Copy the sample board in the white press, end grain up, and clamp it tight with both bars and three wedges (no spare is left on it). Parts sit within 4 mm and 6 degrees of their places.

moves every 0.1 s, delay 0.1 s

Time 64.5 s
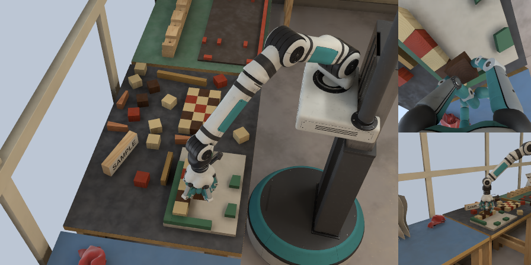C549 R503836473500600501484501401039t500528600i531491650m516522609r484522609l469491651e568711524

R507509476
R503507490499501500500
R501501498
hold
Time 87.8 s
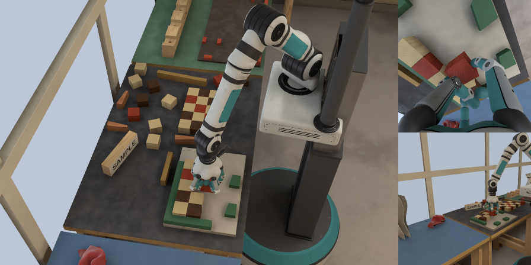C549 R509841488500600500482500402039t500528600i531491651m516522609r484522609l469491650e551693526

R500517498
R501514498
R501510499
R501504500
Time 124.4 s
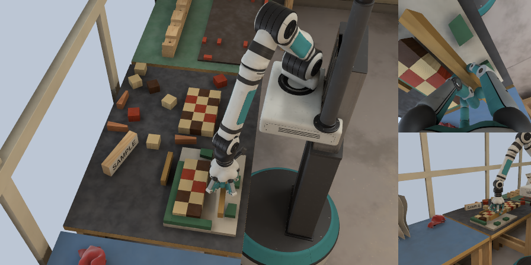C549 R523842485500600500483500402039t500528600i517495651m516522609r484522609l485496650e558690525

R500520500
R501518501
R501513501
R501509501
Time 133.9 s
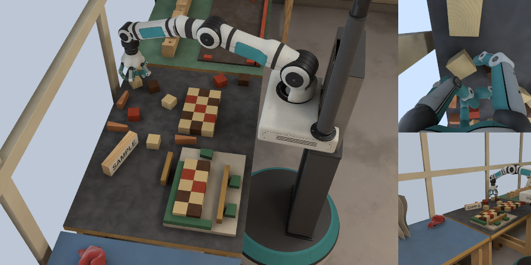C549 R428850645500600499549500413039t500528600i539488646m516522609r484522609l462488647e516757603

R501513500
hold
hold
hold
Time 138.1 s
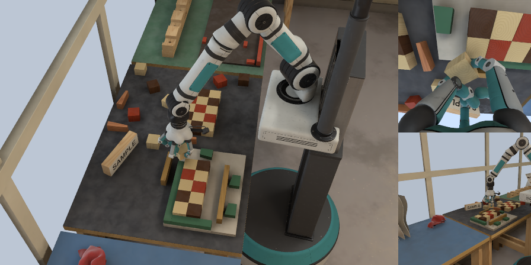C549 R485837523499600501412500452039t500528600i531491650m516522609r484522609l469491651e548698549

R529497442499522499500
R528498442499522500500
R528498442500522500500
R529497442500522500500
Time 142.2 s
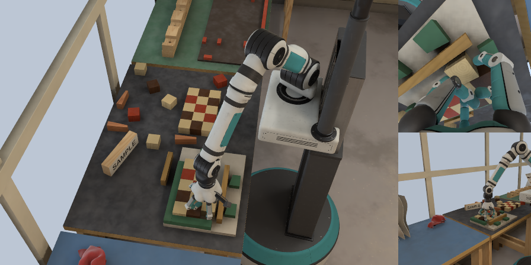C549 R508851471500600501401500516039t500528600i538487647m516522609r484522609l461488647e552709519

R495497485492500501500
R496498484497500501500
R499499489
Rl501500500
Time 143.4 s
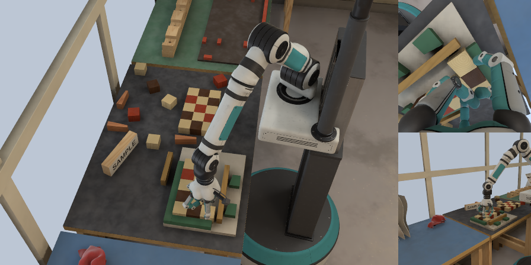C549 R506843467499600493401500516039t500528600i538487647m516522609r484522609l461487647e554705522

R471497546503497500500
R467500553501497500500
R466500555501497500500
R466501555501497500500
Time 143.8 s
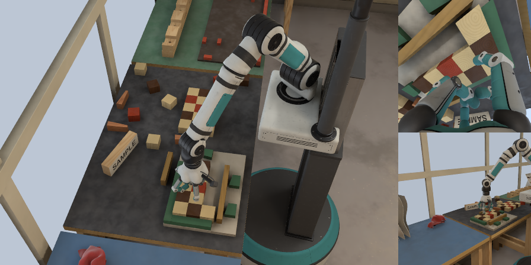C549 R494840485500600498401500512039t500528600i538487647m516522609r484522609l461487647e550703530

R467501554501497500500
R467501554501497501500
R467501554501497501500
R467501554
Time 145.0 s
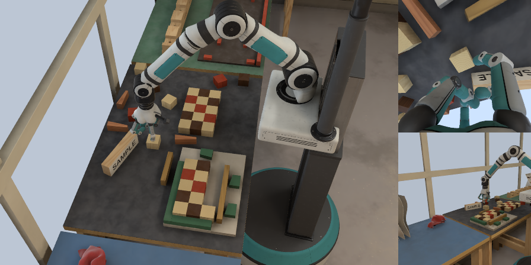C549 R449843557500600499400500499039t500528600i538487647m516522609r484522609l461487647e527714562

R466501554501497501500
R467501554500497501500
R470502551500497501500
R478506538
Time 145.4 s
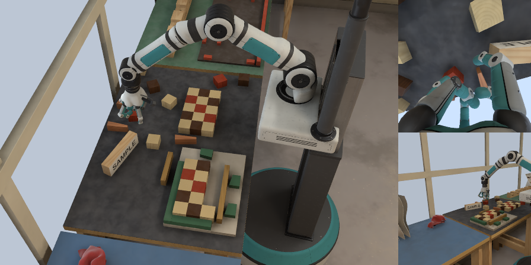C549 R434844581501600499400500494039t500528600i538487647m516522609r484522609l461487647e519725573

R486509524501499500500
R494506511
hold
hold
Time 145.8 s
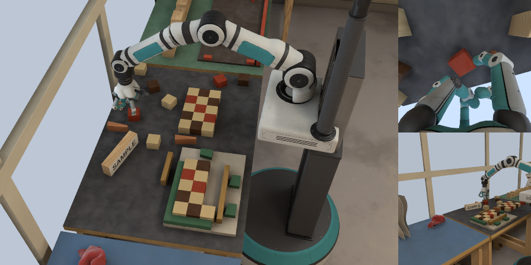C549 R427847593501600500400501492039t500528600i538487647m516522609r484522609l461487647e515735579

R501499500500500501500
hold
R501504501
R501513501
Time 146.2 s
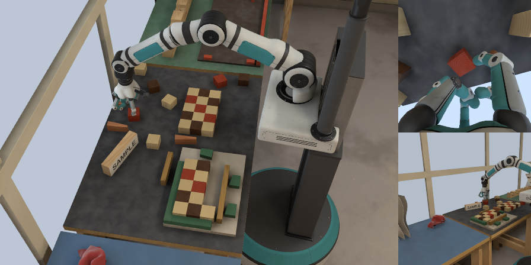C549 R427847593500600500400500492039t500528600i538487647m516522609r484522609l461487647e515734579

R501519502
R501519502
R501513501
hold
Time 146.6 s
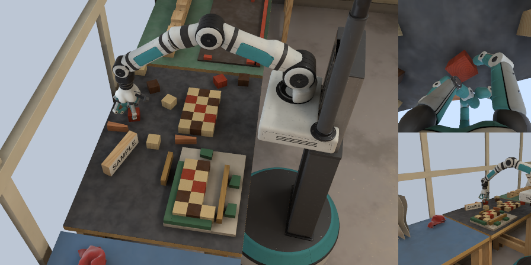C549 R427854593500600500400500492039t500528600i538487647m516522609r484522609l461487647e513739579

hold
hold
hold
Ri494502501l507502501
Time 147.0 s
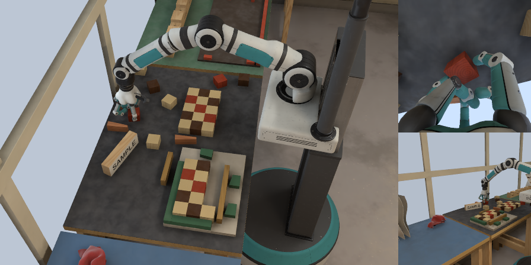C549 R427856593500600500400500492039t500528600i538487647m516522609r484522609l461487647e513740579

Ri495502501l505502501
Ri495502501l505502501
Ri495502501l505502501
Ri494502501l506502501
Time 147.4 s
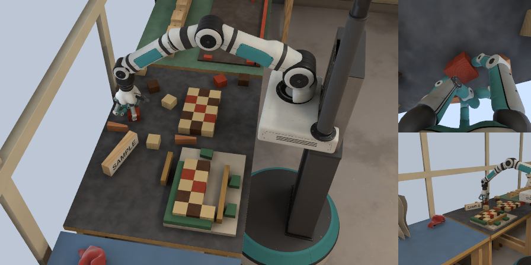C549 R427856593500600500400500492039t500528600i534489648m516522609r484522609l466489648e513740579

Rl507502500
Ri494502501l508502499
Ri493502500l509502498
Rl509502498
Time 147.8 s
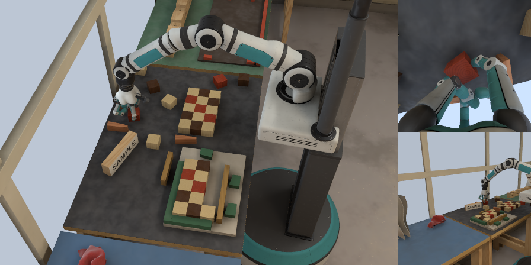C549 R427856593500600500400500492039t500528600i532490650m516522609r484522609l469490649e513740579

Ri492501498
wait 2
R501485500
R502470500
R505464496
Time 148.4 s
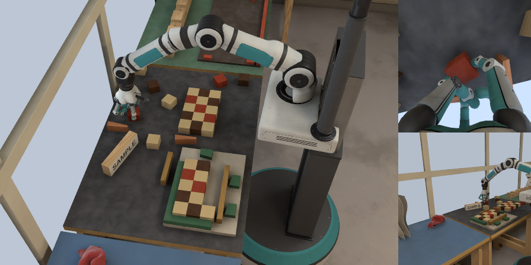C549 R427854593500600500400500492039t500528600i532490651m516522609r484522609l470491650e514738579

R510468490500501500500
R522478474500502500500
R534488460500503500500
R540494452500503500500
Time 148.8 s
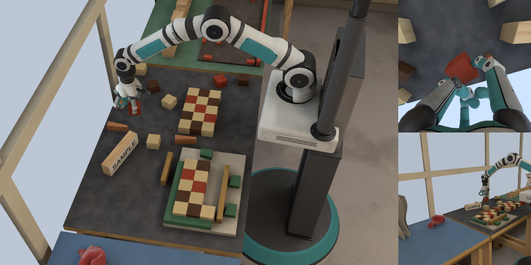C549 R430841590500600500400500493039t500528600i532491651m516522609r484522609l470492650e519726576

R542496450500503499500
R542497449500503499500
R542497449499504500500
R542497449499504500500
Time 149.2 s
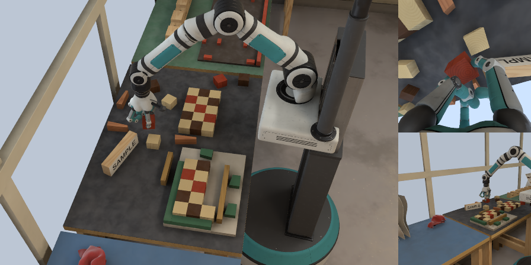C549 R447839568500600501400500498039t500528600i532491651m516522609r484522609l470492650e529712565

R542497450499503499500
R542497449500503499500
R542497449500504500500
R542496449499504500500
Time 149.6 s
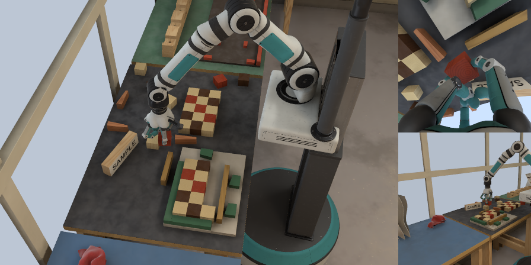C549 R467839542500600501400500504039t500528600i532491651m516522609r484522609l470492650e538704555

R542497450499503499500
R542497450499503499500
R542497449499503500500
R542497449499503500500
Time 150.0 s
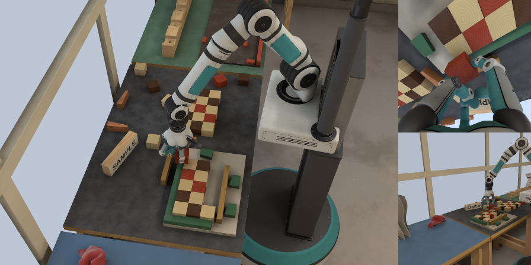C549 R485838519500600501400500509039t500528600i532491651m516522609r484522609l470492650e548699546

R542497449499504499500
R541497450499504499500
R539498453499503500500
R529504464499502500500
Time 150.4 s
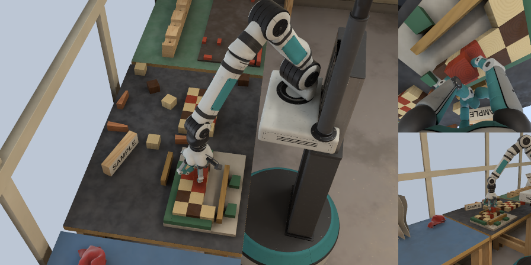C549 R503837496500600500401500515039t500528600i532491651m516522609r484522609l470492650e557697537

R518509478
R508507490500501499500
R502502498
hold
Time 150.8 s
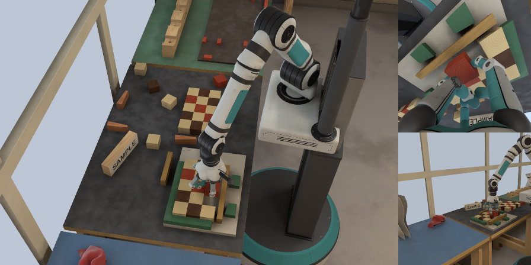C549 R512840485499600501402499517039t500528600i532491651m516522609r484522609l470492650e559698531

hold
R500508501
R500517501500501500500
R499520501
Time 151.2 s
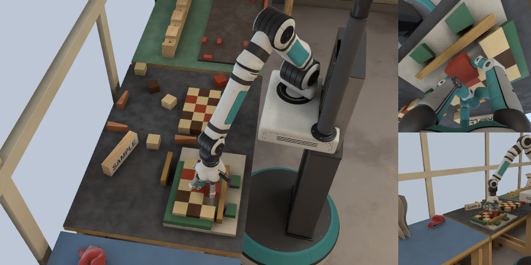C549 R511840485500600500402500517039t500528600i532491651m516522609r484522609l470492650e558699530

R498517501
R499513501
R499509501499501501500
R500505501
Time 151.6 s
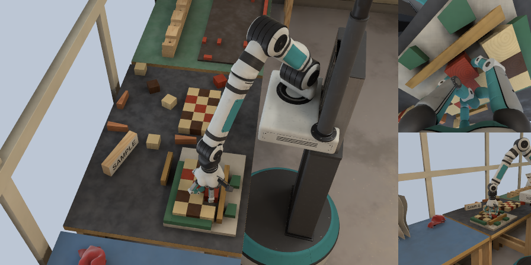C549 R511849485500600501402500518039t500528600i532491651m516522609r484522609l470492650e554704526

hold
R500499501500500500500
hold
Ri505498500l493498500
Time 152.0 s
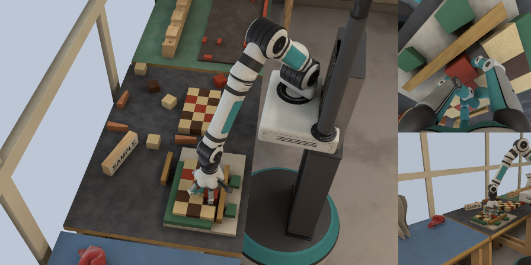C549 R510851485500600500402500519039t500528600i532490651m516522609r484522609l470492650e553704526

Ri508497500
hold
Ri505498499l494498499
Rl496498498
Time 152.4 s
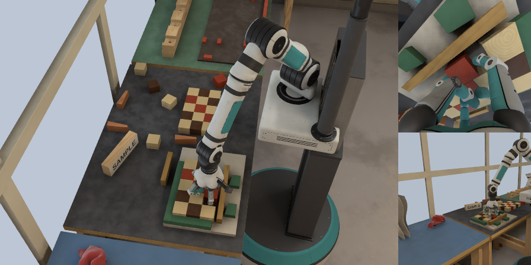C549 R510851485500600500402500519039t500528600i538488651m516522609r484522609l464490650e553704526

Ri502499498
Rl500499498
Ri501500498
Ri499500498
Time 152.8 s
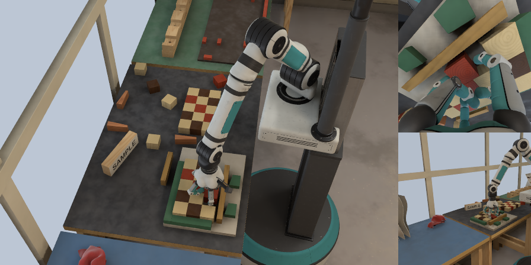C549 R510851485500600500402500519039t500528600i540487649m516522609r484522609l461488648e553704526

hold
Ri499500499
Rl499499500
hold
R501499500499500500500
R501498500494500501500
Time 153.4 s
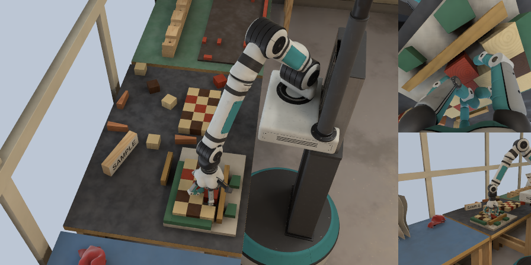C549 R510851485500600500402500519039t500528600i539487647m516522609r484522609l461487647e553704526

R501496501489500502500
R500495502486500502500
R499496501486500502500
R498497494490500502500
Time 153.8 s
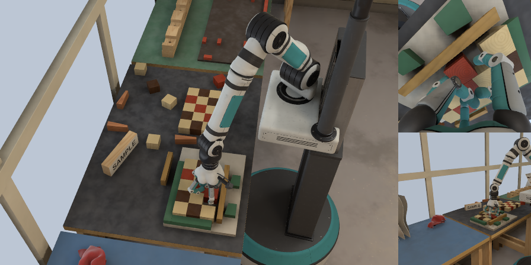C549 R510850485498599486402500519039t500528600i539487647m516522609r484522609l461487647e553702530

R497498485494500501500
R497499481
R497499482
R498499489l501501499
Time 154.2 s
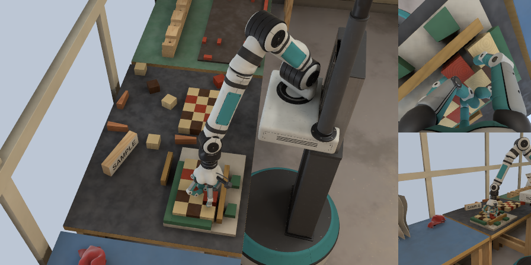C549 R508849479496597476402500519039t500528600i539487647m516522609r484522609l461487647e553702530

hold
R501499501
Ri501500500l501500500
R501498501
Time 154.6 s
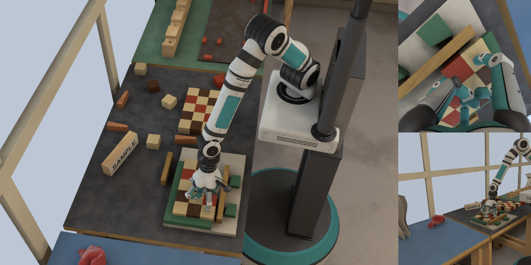C549 R508849476496597476402500519039t500528600i539487647m516522609r484522609l461488646e553703528

R502488504503500500500
R503478508507499499500
R498477512511499498500
R489484518514500498500
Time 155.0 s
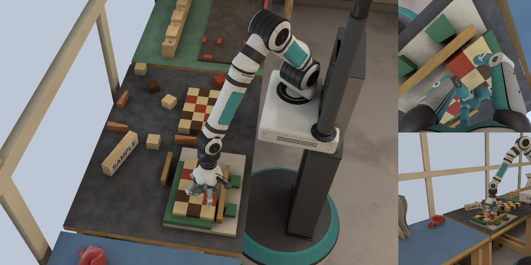C549 R508844478497598481402500519039t500528600i539487647m516522609r484522609l462488646e555700530

R476492531511500498500l499500500
R466498544506500499500
R462501551503499500500
R461502552
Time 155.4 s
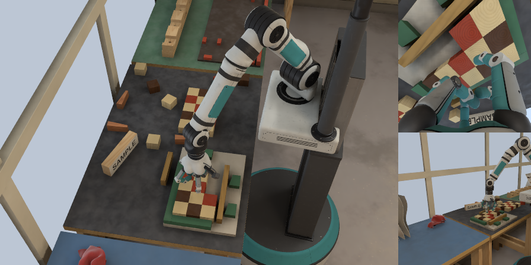C549 R497841494499600496402500518039t500528600i539487647m516522609r484522609l461488646e553700534

R461502552501499500500
R462502552502499500500
R462503552
R461502552
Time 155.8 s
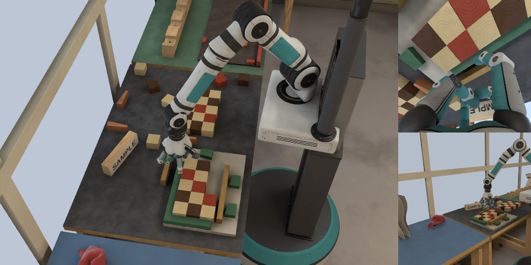C549 R480842517500600497401501517039t500528600i539487647m516522609r484522609l461488647e544702543

R461502552501499500500
R461502551502499501500
R462503551502499501500
R464503549
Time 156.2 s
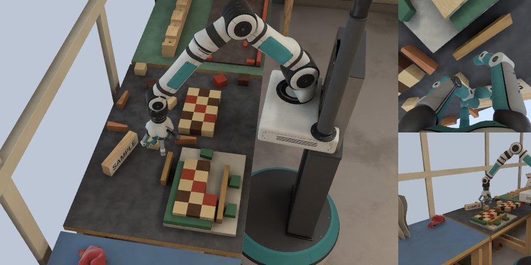C549 R462843539500600499401500516039t500528600i539487647m516522609r484522609l461488647e535708553

R472506538501499500500
R483510524
R492507512
R498501504501500501500
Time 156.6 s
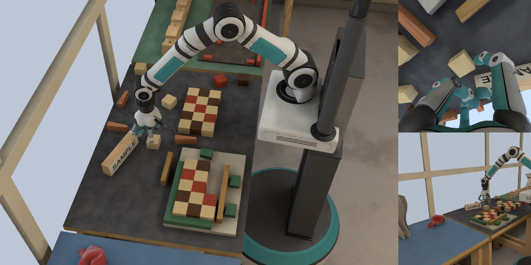C549 R452846553501600499401501514039t500528600i539487647m516522609r484522609l461488647e527715560

hold
R502499500
hold
hold
R501508501
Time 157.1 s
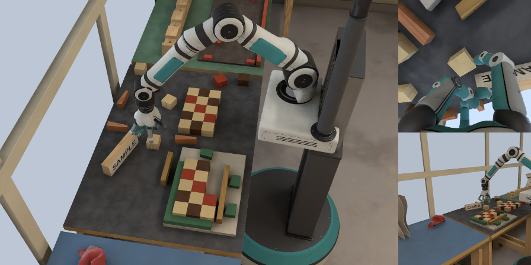C549 R451847554500600500401500514039t500528600i539487647m516522609r484522609l461488647e526715560

R501517501
R501520501
R501517501
R501509501
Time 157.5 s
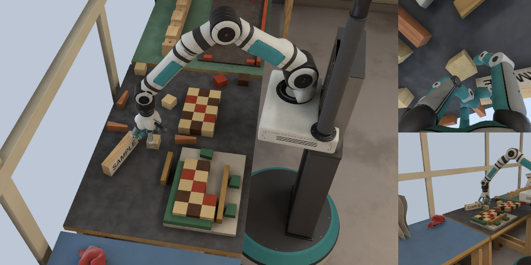C549 R451852555500600500401500514039t500528600i539487647m516522609r484522609l461488647e524719560

hold
hold
hold
hold
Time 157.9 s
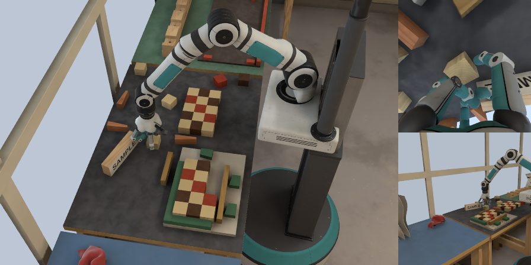C549 R451856555500600500401500514039t500528600i539487647m516522609r484522609l461488647e523720560

Ri495502502l506501502
hold
Ri495502501l505502501
Ri494502501l506502501
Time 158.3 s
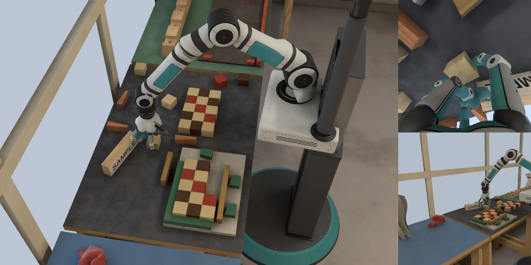C549 R451856555500600500401500514039t500528600i536489649m516522609r484522609l465488648e523720560

Ri493502500l507502500
Ri493502500l507502500
Ri491502499l508503499
Ri490502498l509503498
Rl509502498
